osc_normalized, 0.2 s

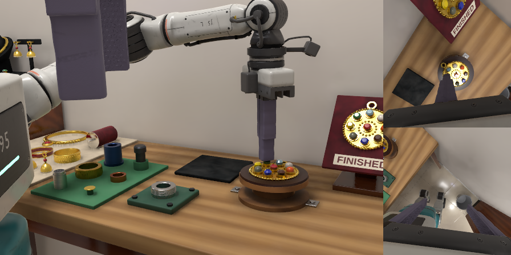R 308 -208 303, 0 0 -100, 0 -100 0, 128. L 532 267 78, 1 0 -100, 21 -98 0, 0. Base. Camera 357 -511 331, 4 97 -24, 100 -5 -3

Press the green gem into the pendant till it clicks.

[0.000, 0.000, 0.000, 0.000, 0.000, 0.000, -1.00, 0.000, -0.001, -0.045, 0.000, 0.000, 0.000, 1.00, 0.000, 0.000, 0.000]
